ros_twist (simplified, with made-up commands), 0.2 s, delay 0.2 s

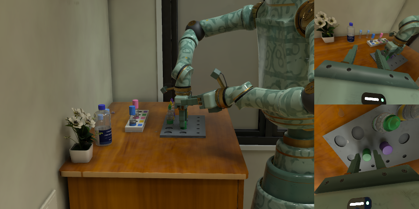R 426 -168 36, -1 0 -100, -35 -94 0, 38. L 440 72 190, 70 -69 -21, -70 -71 0, 52. Base. Camera 666 1384 520, -8 -96 -25, -100 9 -2

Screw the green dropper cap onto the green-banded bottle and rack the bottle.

right_twist: {linear: {x: -0.004, y: 0.002, z: -0.004}, angular: {x: 0.00, y: 0.00, z: 0.00}}
right_gripper: {position: 0.017}
left_twist: {linear: {x: 0.000, y: 0.000, z: 0.000}, angular: {x: 0.00, y: 0.00, z: 0.00}}
left_gripper: {position: 0.052}
cmd_vel: {linear: {x: 0.000, y: 0.000}, angular: {z: 0.00}}
